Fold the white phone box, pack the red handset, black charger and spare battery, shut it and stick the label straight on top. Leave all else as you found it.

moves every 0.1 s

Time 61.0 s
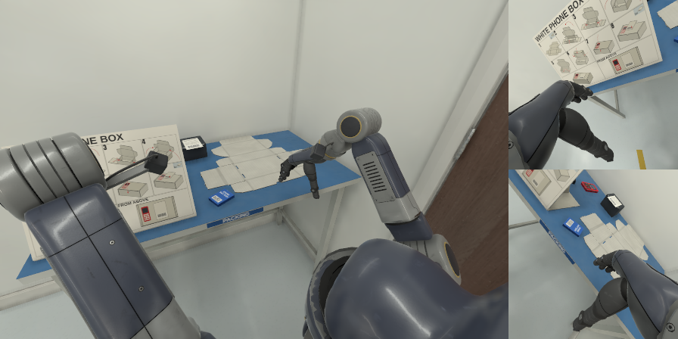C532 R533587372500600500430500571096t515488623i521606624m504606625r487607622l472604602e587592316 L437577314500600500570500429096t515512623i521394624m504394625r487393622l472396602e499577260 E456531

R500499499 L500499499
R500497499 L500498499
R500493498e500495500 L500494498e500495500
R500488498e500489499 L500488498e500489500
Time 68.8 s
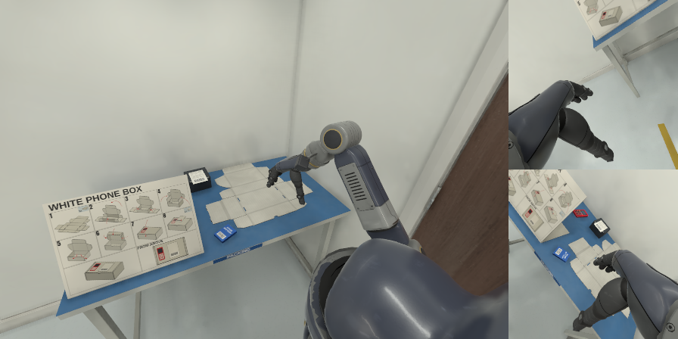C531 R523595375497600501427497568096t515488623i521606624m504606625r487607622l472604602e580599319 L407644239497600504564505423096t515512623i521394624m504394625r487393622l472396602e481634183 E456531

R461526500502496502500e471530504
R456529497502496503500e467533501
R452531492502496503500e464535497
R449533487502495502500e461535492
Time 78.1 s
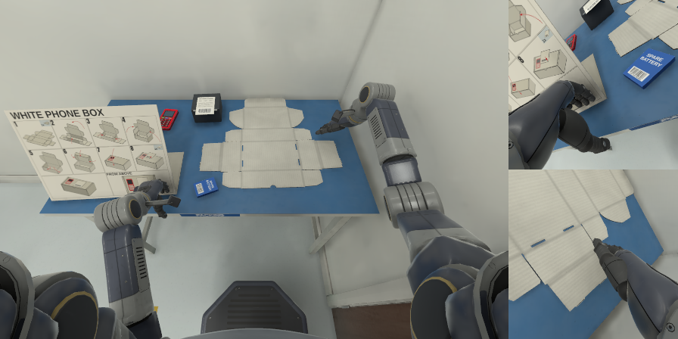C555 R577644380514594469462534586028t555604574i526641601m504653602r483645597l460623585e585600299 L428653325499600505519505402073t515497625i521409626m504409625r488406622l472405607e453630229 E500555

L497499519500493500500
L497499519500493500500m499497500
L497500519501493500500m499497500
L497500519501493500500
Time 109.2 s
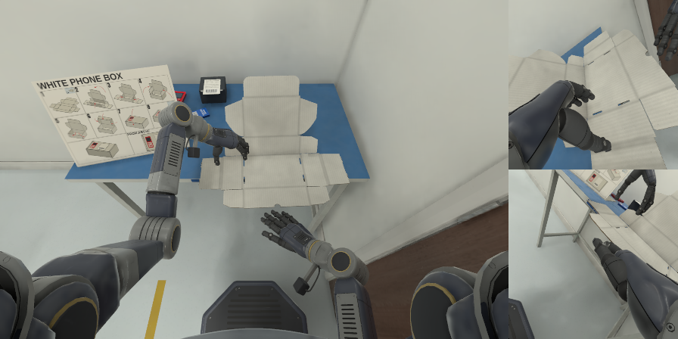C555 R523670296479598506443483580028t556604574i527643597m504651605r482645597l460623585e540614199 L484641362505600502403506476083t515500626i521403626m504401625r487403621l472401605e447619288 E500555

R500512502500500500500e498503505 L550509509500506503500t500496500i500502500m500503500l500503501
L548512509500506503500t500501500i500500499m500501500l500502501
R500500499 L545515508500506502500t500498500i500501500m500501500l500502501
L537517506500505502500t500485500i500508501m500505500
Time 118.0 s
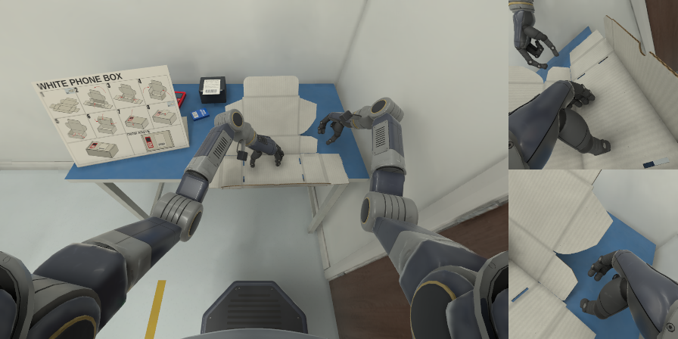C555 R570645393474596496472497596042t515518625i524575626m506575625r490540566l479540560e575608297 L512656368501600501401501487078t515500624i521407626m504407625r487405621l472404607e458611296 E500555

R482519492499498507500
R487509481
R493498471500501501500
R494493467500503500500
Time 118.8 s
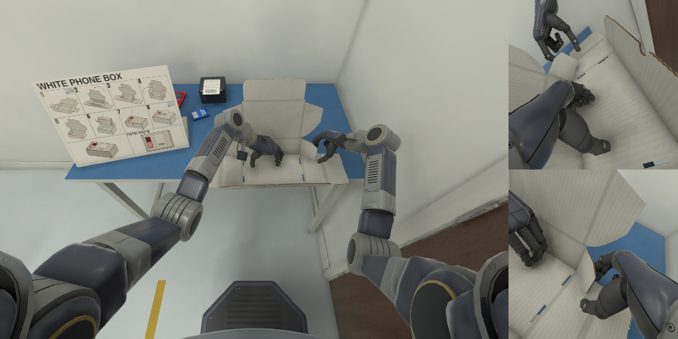C555 R559648372466594498478494597043t515518625i523577626m506575625r490540566l479540560e567624276 L512656368501600501401501487078t515500624i521407626m504407625r487405621l472404607e458611296 E500555

R472493485502507501500
R469494496504508500500i500498499
R469497504507510499500
R470501510509511499500
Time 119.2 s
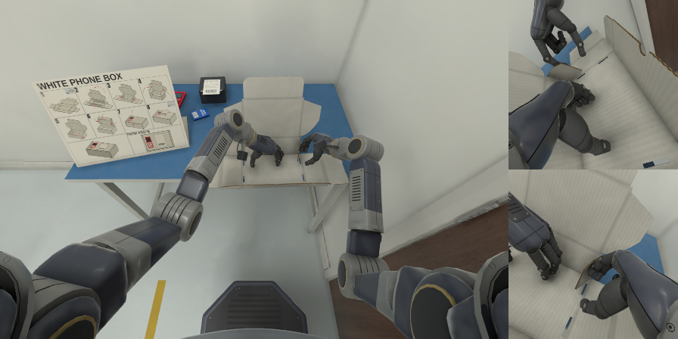C555 R548646369466594507489489599042t515518625i523575625m506575625r490540566l479540560e561629267 L512656368501600501401501487078t515500624i521407626m504407625r487405621l472404607e458611296 E500555

R473504512510511499500i501500500
R477507514509510499500
R482508514507507499500
R490506509i501501501
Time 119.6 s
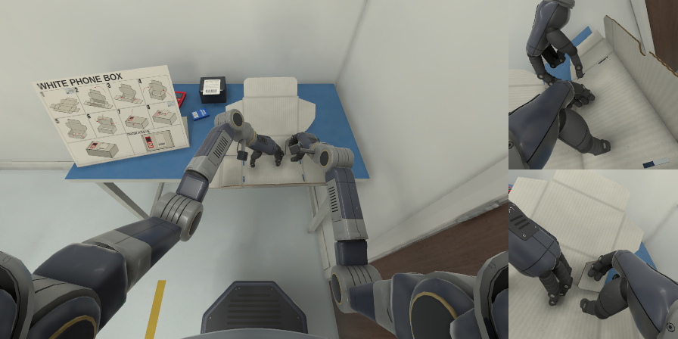C555 R537648375470592524504476597041t515518625i524574625m506575625r490540566l479540560e558630264 L512656368501600501401501487078t515500624i521407626m504407625r487405621l472404607e458611296 E500555

R498501502
R511494494496496500500i500502501
R523489487492491501500
R530489488490488502500
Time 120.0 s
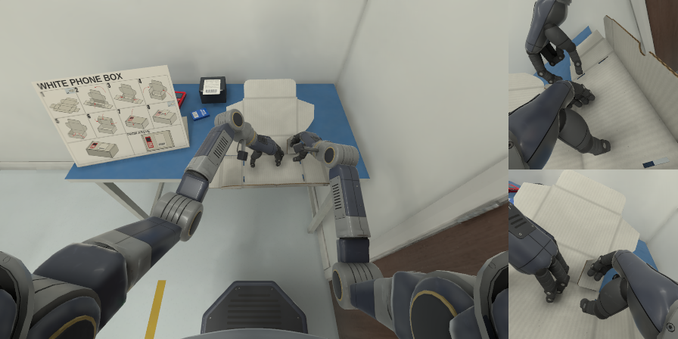C555 R541646374468593519500480598042t515518625i524575626m506575625r490540566l479540560e559629265 L512656368501600501401501487078t515500624i521407626m504406625r487405621l472404607e458611296 E500555

R531491491489486501500t500497500i500504500m500504500
R530490487490487498500
R529486480492490496500t500497500
R525482471494492494500t500493500i499506500m500506500
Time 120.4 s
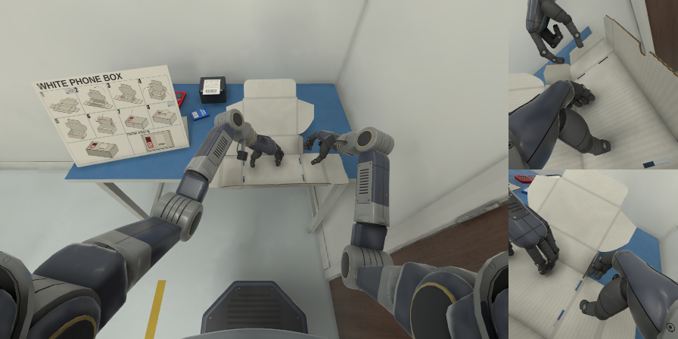C555 R554642367469595500482494598048t515516625i524579626m506579625r490540566l479540560e565626272 L512656368501600501401501487078t515500624i521407626m504407625r487405621l472404607e458611296 E500555

R522480464497493493500t500496500i499503500m500503500
R520480457499496495500t500495500i500504500m500505500
R517482451501498498500
R512489447502499500500
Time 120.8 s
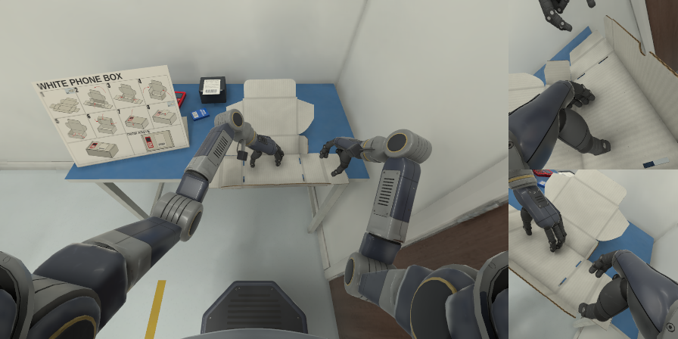C555 R563634349476597497475497597058t515510625i524583626m506584625r490540566l479540560e565628266 L512656368501600501401501487078t515500624i521407626m504407625r487405621l472404607e458611296 E500555

R508497444502500500500
R504503445502500501500
R502510451503500501500
R499523468503500501500
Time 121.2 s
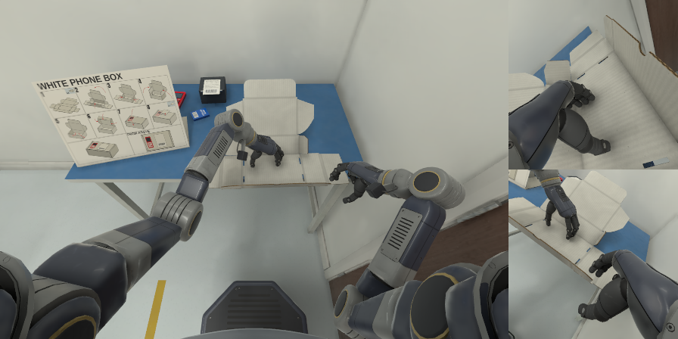C555 R566635326475597502475492596059t515510625i524584626m506584625r490540566l479540560e556632248 L512656368501600501401501487078t515500624i521407626m504407625r487405621l472404607e458611297 E500555

R495534485502500501500
R494533503501500501500
R495524515501500500500
R496511525
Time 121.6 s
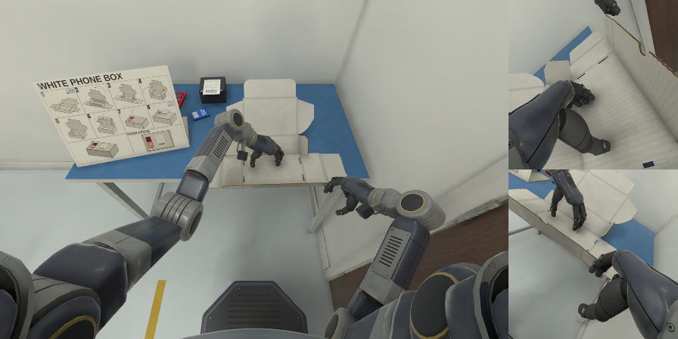C555 R564648326474596504475489596060t515510625i524584626m506584625r490540566l479540560e551632240 L512656368500600501401501487078t515500624i521407626m504406625r487405621l472404607e458611297 E500555

R496500531
R492494533
R487492530
R480493522501501499500
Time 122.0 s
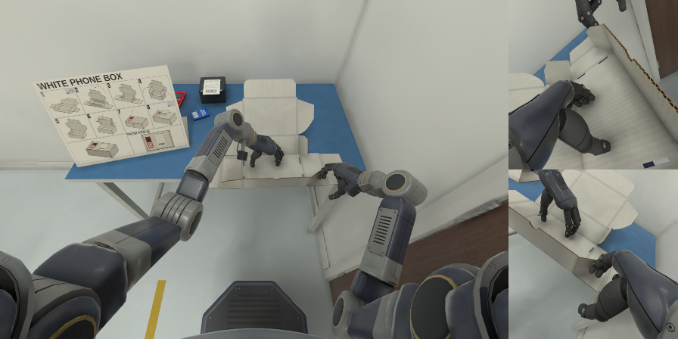C555 R561647338474596504475489596059t515510625i524584626m506583625r490540566l479540560e557632249 L512656368501600501401501487078t515500624i521407626m504407625r487405621l472404607e458611297 E500555

R473496515501503498500m501500500
R469498507501507496500i500501499m500499500
R471499501501510493500t500503500i500499500m500497500
R478499499500508494500t500507500i500499500r500500499l500500499
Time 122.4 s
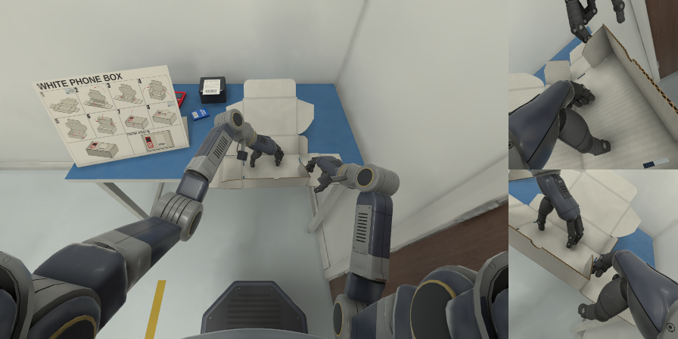C555 R549645344481598507484490598058t515510625i523582625m506583625r490540566l479540560e556632247 L512656368501600501401501487078t515500624i521407626m504407625r487405621l472404607e458611296 E500555

R486499499499505497500t501514499i500494500m500494499r500500497l500500498
R491500501499504498500t502526495i500487498m500488497l501500497
R493500501498502499500t502527494i499485498m500486497r500500497
R494500501498501499500i500487498m500488498r500500497l501501497
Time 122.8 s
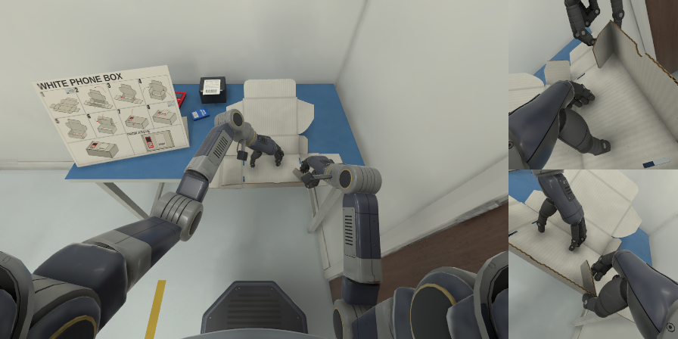C555 R545645344485599506489492599026t516531622i523572624m506572623r490540563l479540557e556632247 L512656368501600501401501487078t515500624i521407626m504407625r487405621l472404607e458611297 E500555

R494499502498501500500t499489502i501504501m500501502r500500503l500499502
R494499501498502500500t499489503i501504501m500505502r500500503
R494500501498502499500t500494502i500502501m500504501r500500501l500500501
R494501500t500496501i500501500m500499501r500500501l500500501
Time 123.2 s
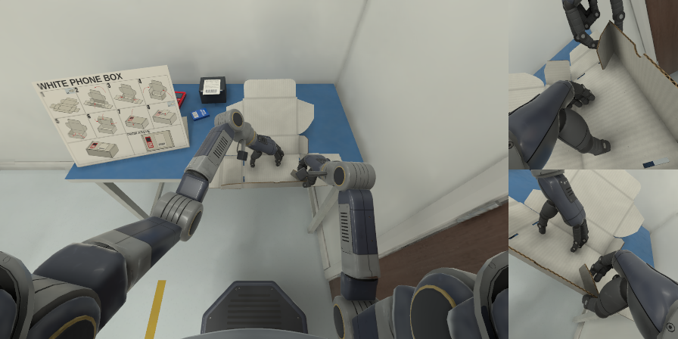C555 R542645345485599504492495600032t515525624i523572625m506572624r490540565l479539559e557632249 L512656368501600501401501487078t515500624i521407626m504407625r487405621l472404607e458611297 E500555

R494500500499502500500t501503500i500499500m500498500
R495500500498502500500t501509498i500497499m500496499r500501499l500500499
R495500500499502500500t501515497i500493499m500494498r500500497l501500497
R495500500499503500500t502515496i499492498m500494498
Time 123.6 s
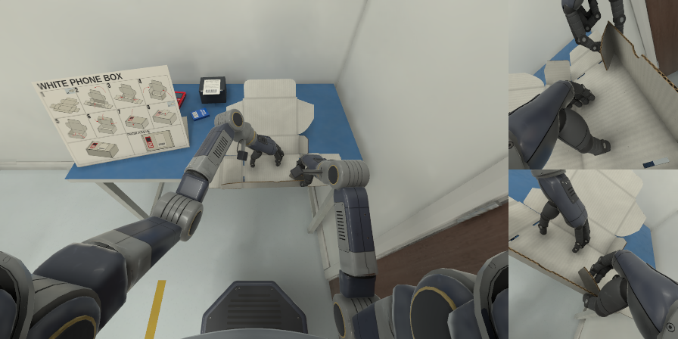C555 R540645345486599502495497600024t515530623i523570625m506568624r490540564l478539558e557632249 L512656368501600501401501487078t515500624i521407626m504407625r487405621l472404607e458611296 E500555

R495500499499503500500t502513497i499491499m500494499r500500497l501501497
R495500499499502500500t502511497i499492498m500495499r500500497
R495500499500502500500t501508498l501501498
Rt501508498i500494499m500496500r500501497l500500498
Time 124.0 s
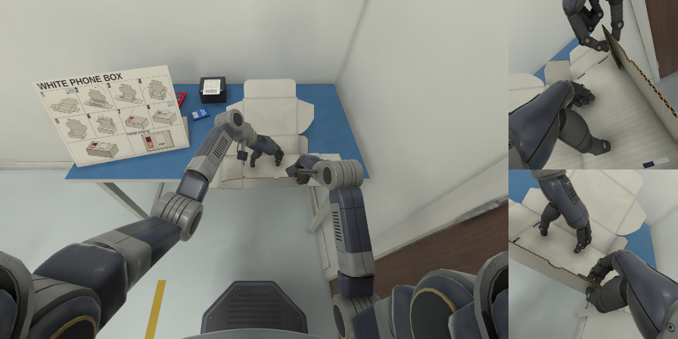C555 R538646344486599502499498600007t515540621i522562623m506561622r490540560l479540555e557632250 L512656368501600501401501487078t515500624i521407626m504407625r487405621l472404607e458611296 E500555

Rt501504499i500497500m500498500l500500498
R501500500500499500500t501503500i500496500m500498500r500501497l500500498
R503500500500498500500t501502500i500498500
R504500500501498500500t500501500i500499500m500499500r500500501l500500501
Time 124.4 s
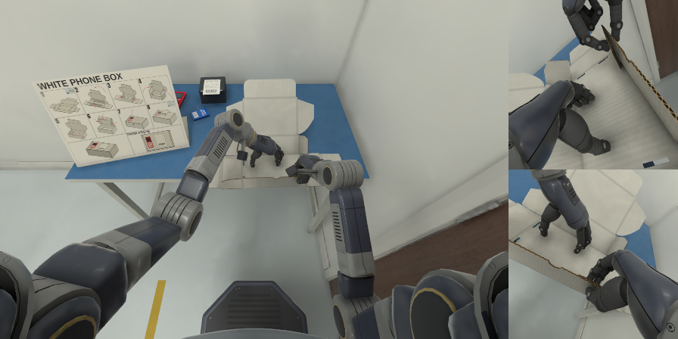C555 R539645344485599502497498600006t516540622i523561624m506560623r490541557l479540552e557632250 L512656368501600501401501487078t515500624i521406626m504407625r487405621l472404607e458611297 E500555

R505500500501498500500i500500499m500501500
R506499501501498500500t499500499i500502499m500502500
R506499501501498500500t499502499i500500499m500500499
R505499500501497500500t499501499i500501500m500501500
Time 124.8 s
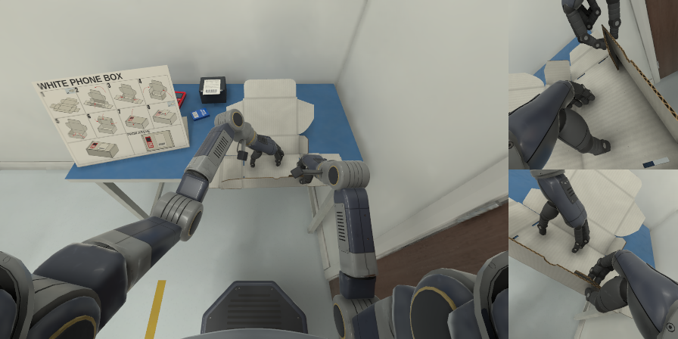C555 R541645345485599503494496600009t516538622i523563623m506561622r490541559l478540554e557632249 L512656368501600501401501487078t515500624i521406626m504406625r487405621l472404607e458611297 E500555

R505499500501497500500t499498499i500503500m500504500
R507499500501498500500t499484501i500513501m500512502r500500502l500500502
R509499500502498500500t499487502i500509502m500506502r500500503l501499502
R510499499502498500500t500477502i500517501m500512502r500500504l500499504
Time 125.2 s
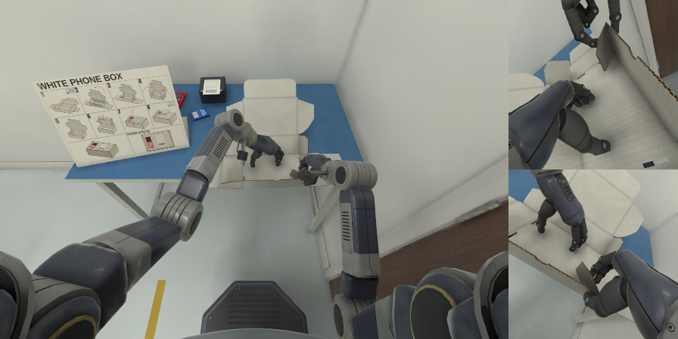C555 R544645345485599504491494599029t515527623i523573625m506569624r490541561l478540555e557632249 L512656368501600501401501487078t515500624i521406626m504406625r487405621l472404607e458611296 E500555

R512499498502498501500t500490501i501506501m500505501l500499504
R513500498503499501500t500490501i501508500m500511501l500500503
R512500498503499500500r500500502
R508500499i500503500
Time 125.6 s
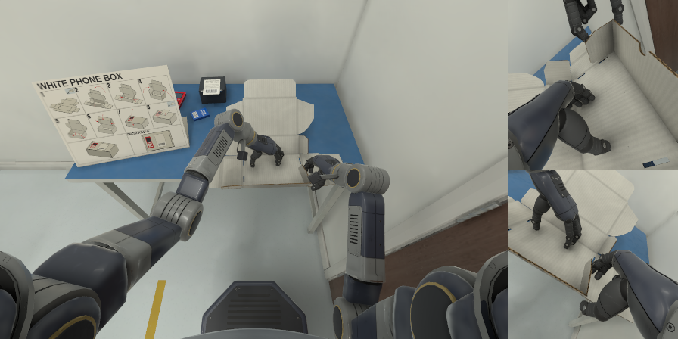C555 R549645344484598507489491599050t515515624i524581625m506577625r490541563l478539559e556632246 L512656368501600501401501487078t515500624i521406626m504406625r487405621l472404607e458611296 E500555

Ri500501500r500500502l500500501
hold
hold
R501486496 L495491496
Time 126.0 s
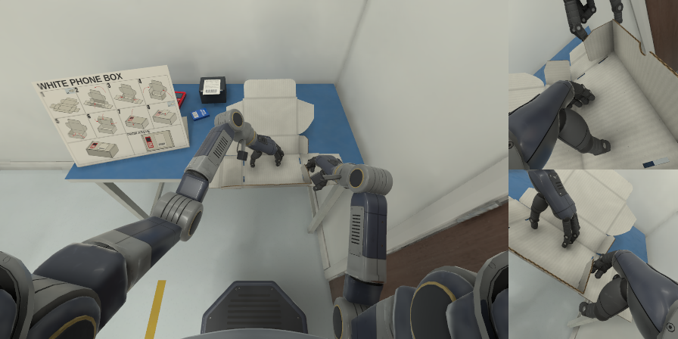C555 R550645344484598508488490599054t515513625i524583625m506581625r490541565l478539560e556632246 L512656368501600501401501487078t515500624i521406626m504406625r487405621l472404607e458611296 E500555

R503472492500499500500r500499501 L492476494t500499501i500503500m500502501r500502500l500502501
R504467490i500499500 L488466496500497499500t501494501i500505500m500504500
R503469492500498500500t500498500m500502500 L483468496499493499500t501486501i500508500m500506500r500507500l501506502
R499476498500493499500 L475475497498488498500t500499499i500504500m500505500
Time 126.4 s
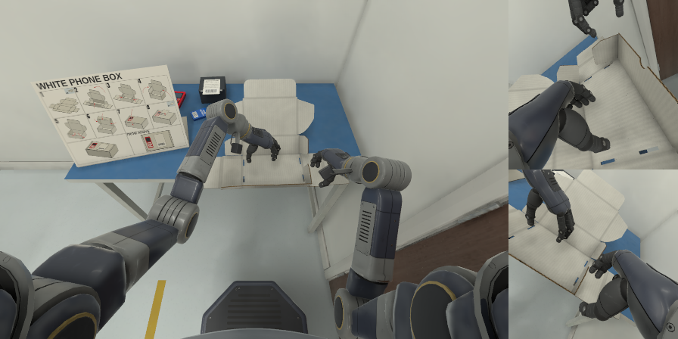C555 R552632341484598508487490599054t515513625i524583625m506581625r490540566l478539560e558632251 L507645366501600500402501482069t515495625i521411626m504410625r488408621l472407608e456613295 E500555

R495485505500487498500t500497500i500502500m500503500e515496524 L468481499497483497500t500498499i500504500m500505500r500509500l500508501
R491492512500482498500 L463485501497479497500t500496499i500504500m500505500r500505500l500506501
R489497516500479498500t500496500i500504500m500504500 L462487502497478497500t500494500i500508500m500509500r500505500l500506500
R486500518501477497500 L461490504497477497500t500490500i500504500m500505500r500505500l500505500
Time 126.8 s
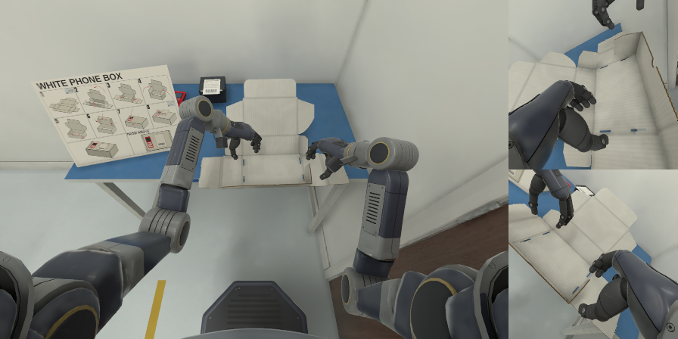C555 R549628346486599504462491592060t514510625i524585625m506584625r490540566l478539560e564630262 L492638366506600497411504454057t515489625i521417626m504417625r488416621l473416609e450617289 E500555

R485501519501477497500t501496500i500503500m500504500 L462493507497477497500t500496500i500504500m500505500r500505500
R485502518501477497500i500502500 L463496510497478497500t500497500i500505500m500505500r500505500l500504500
R486503517501477497500t500497500i500503500m500503500 L463499514497478497500t500497500r500505500l500503500
R485505515501477497500t500498500i500502500 L465502518497477497500t500492499i500504499m500502500
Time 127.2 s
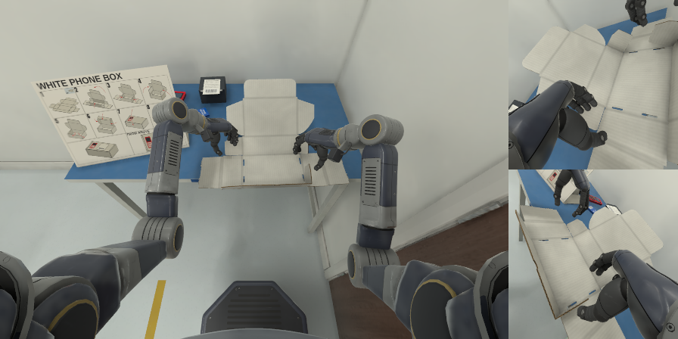C555 R543629354490599501432493573067t515506625i524588625m506588625r490540566l478539560e568625274 L475636371513599496432505426046t515484625i521424626m504423625r488422621l473421609e447619286 E500555

R483507513502477498500m500501500 L467505520498477496500t501481496i500509498m500504499
R483509511502476498500 L472506523498477497500t500498500i500502500m500501500
R482511510501476497500 L479507526497477497500t500505501i500498501
R482512509501477497500 L488509532498478497500t499510502
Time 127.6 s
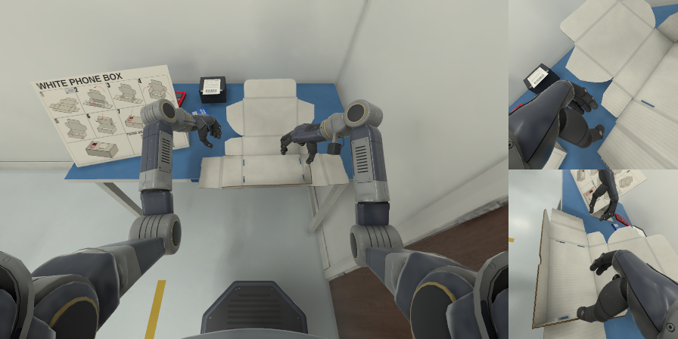C555 R535633359494600499410495543070t515505625i524589625m506589625r490540566l478539560e570619284 L463638381520598497463504407036t515477624i521427625m504425625r488424621l473422609e446618288 E500555

R482512509501477497500 L495510533498479497500
R483513508501478497500 L499506520499487499500
R485515507501480498500 L501501506
R489520504501485498500
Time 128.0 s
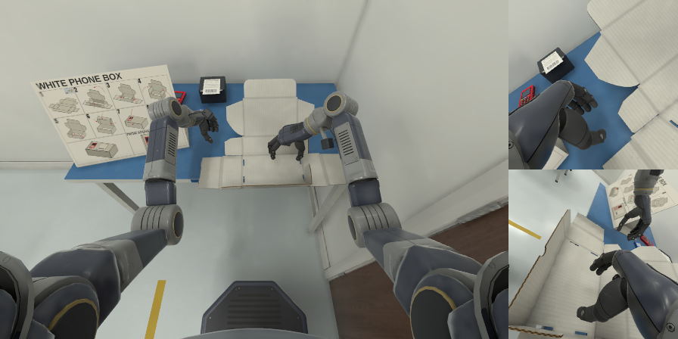C555 R528640363499600499401499511070t515505625i524589625m506589625r490540566l478539560e568613293 L462641390523597499482503402042t515482625i521425626m504425625r488424621l473422609e447615291 E500555

R493525502501491499500
R496529501501496500500
R499530499
R501528499 L500499499
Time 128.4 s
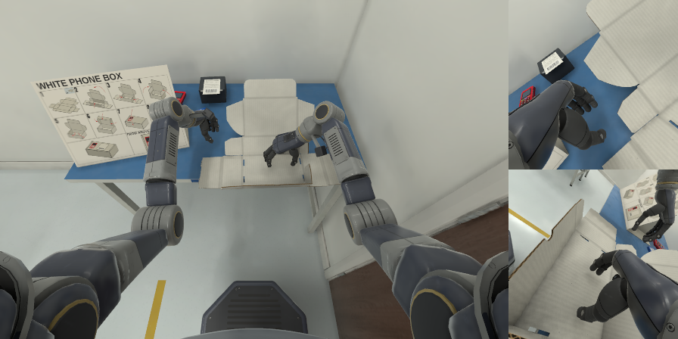C555 R526650364500600500400500502070t515505625i524589625m506589625r490540566l478539560e567613294 L462641390522597499482503402042t515482625i521425626m504425625r488424621l473422609e448615291 E500555

R500523499
R500513498
hold
hold
